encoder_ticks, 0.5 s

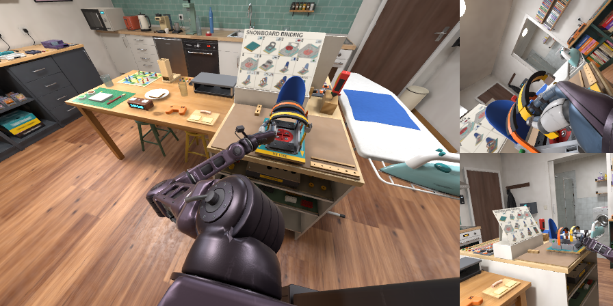R joints 50 12 112 115 75 0 -32, 14 -623 151, -11 -99 13, -99 11 2, 0, tips 13 32 105, 21 44 105, 7 43 105, -9 36 47, -18 35 43. Torso joints 650. Base. Head -78 46. Camera 67 -82 512, 14 -68 -72, -98 -20 0
2619,2189,3324,3361,2905,2054,1685,0,13,32,105,21,44,105,7,43,105,-9,36,47,-18,35,43,650,0,0,2048,1158,2572

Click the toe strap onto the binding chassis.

2532,2154,3285,3339,2912,2145,1744,0,14,57,93,18,34,102,4,32,98,-9,36,47,-18,35,42,650,0,0,2048,1159,2572
